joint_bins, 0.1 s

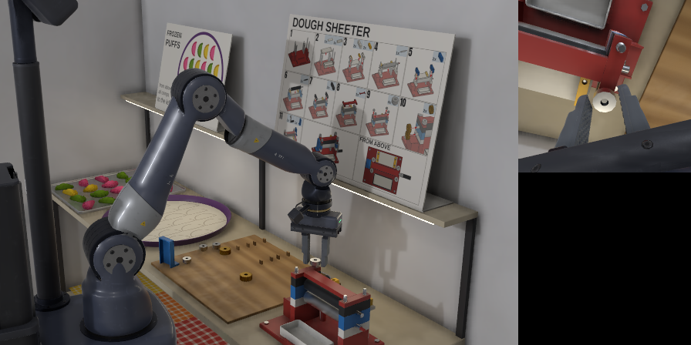R joints 2 36 83 0 60 134, 530 -19 963, 0 0 -100, -69 73 0, 33. Torso joints 514. Base. Camera -227 -1352 1669, 40 87 -31, 91 -42 0

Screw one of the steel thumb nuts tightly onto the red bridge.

127 128 127 126 130 84 76 128 128 128 128
